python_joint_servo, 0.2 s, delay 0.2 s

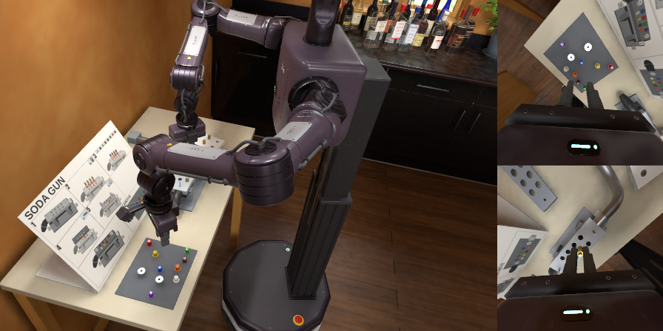R joints 96 20 -110 106 -72 1 56, 407 -44 1004, -1 0 -100, -87 -49 1, 11. L joints 111 61 -128 107 -69 4 -17, 446 321 1016, 0 0 -100, 49 -87 0, 25. Torso joints 856. Base. Camera 314 929 1812, -9 -75 -66, -100 5 9
right.servo_j([1.677, 0.353, -1.918, 1.850, -1.249, 0.013, 0.972])
right.gripper.move(0.011)
left.servo_j([1.941, 1.058, -2.232, 1.864, -1.197, 0.072, -0.298])
left.gripper.move(0.025)
torso.move(0.856)
base.move(0.000, 0.000, 0.000)

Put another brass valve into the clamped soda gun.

right.servo_j([1.667, 0.144, -1.940, 1.625, -1.210, 0.074, 0.966])
right.gripper.move(0.000)
left.servo_j([1.940, 1.055, -2.231, 1.865, -1.197, 0.071, -0.294])
